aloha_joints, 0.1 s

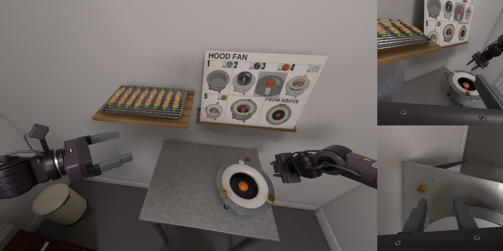R joints 84 81 -112 109 -40 -22 14, 479 -394 164, 43 -4 -90, -90 -9 -43, 40. L joints -19 34 45 141 -71 18 -111, 393 194 447, 56 -79 -22, -79 -60 14, 110. Torso joints 921. Base. Head 0 44. Camera 135 0 776, 72 0 -70, 0 -100 0
[-0.334, 0.600, 0.786, 2.456, -1.245, 0.312, -1.929, 1.00, 1.468, 1.418, -1.948, 1.897, -0.705, -0.377, 0.248, 0.36, 0.921, 0.000, 0.000, 0.000, 0.005, 0.768]

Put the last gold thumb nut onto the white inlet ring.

[-0.332, 0.602, 0.787, 2.456, -1.246, 0.313, -1.926, 1.00, 1.489, 1.369, -2.050, 1.790, -0.538, -0.272, -0.217, 0.36, 0.920, 0.000, 0.000, 0.000, 0.005, 0.768]
